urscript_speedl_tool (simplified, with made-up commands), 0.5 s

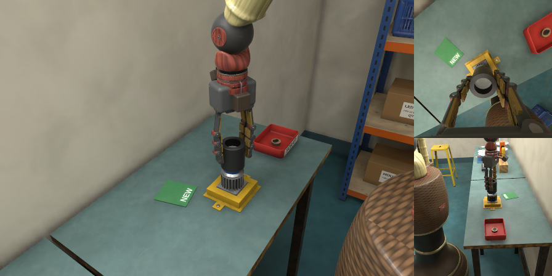R 43 437 628, 0 100 0, 90 0 44, 58. Camera 567, -2 54 84, 100 4 0

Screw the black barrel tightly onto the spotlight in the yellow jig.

speedl(in_tool([-0.001, 0.000, 0.022, 0.00, 0.00, 0.00]), a=5)
rq_move(162)
